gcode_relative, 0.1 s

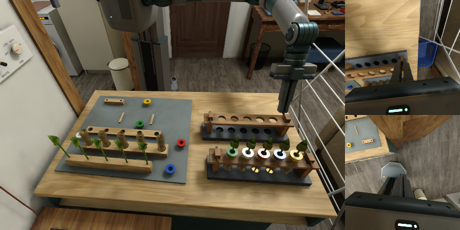R 372 -141 1260, 0 0 -100, 0 -100 0, 2. L 361 874 975, 32 12 -94, -35 94 0, 6. Base. Camera 998 744 1485, -62 -33 -71, -43 90 -5

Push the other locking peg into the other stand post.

T1 G91 G1 X0.0 Y0.0 Z0.0 A0.0 B0.0 C0.0 S6.0
T2 G91 G1 X2.3 Y1.3 Z-0.1 A0.0 B0.0 C0.0 S0.0
